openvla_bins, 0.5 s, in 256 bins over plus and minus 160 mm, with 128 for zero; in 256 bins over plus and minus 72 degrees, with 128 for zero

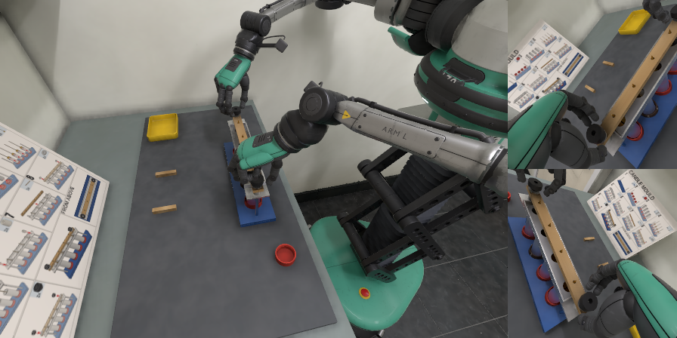R -51 -177 722, 1 70 72, -66 54 -52, 36, tips 15 21 124, 24 73 125, 6 72 125, -10 41 64, -22 40 57. L 6 19 531, 0 70 71, 98 15 -15, 38, tips 15 -20 124, 24 -73 125, 6 -73 125, -10 -41 62, -22 -40 57. Base. Camera 551, 0 -70 -71

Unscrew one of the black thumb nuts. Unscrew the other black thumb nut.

128 128 127 129 183 184 97 128 128 128 128 128 128 128 128 128 128 127 129 128 127 130 128 128 128 127 183 184 100 128 128 128 128 128 128 128 128 128 128 128 130 128 128 129 128 128 128
